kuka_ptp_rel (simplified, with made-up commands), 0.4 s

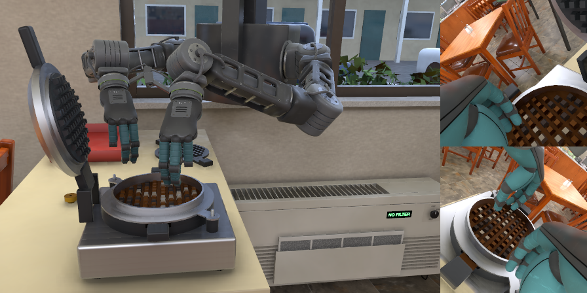R joints 86 17 -77 70 79 -63 5, 659 21 995, 0 -1 -100, 68 73 0, 32, tips 15 23 124, 24 70 125, 6 70 125, -10 40 66. L joints 70 20 -51 73 29 -94 55, 709 174 995, -2 0 -100, -92 -39 2, 32, tips 15 -23 124, 23 -71 126, 6 -70 126, -10 -40 66. Torso joints 282. Base. Camera 1285 556 1261, -85 -43 -29, -45 89 2

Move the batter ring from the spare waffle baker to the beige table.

R: PTP_REL {A1 0.63, A2 -7.64, A3 -2.15, A4 -3.34, A5 -6.81, A6 0.44, A7 12.54}
R: GRIP(32.3)
L: PTP_REL {A1 8.48, A2 -11.69, A3 -0.96, A4 -29.75, A5 -4.79, A6 8.47, A7 1.63}
L: GRIP(32.4)
SET_torso({t1 2.0})
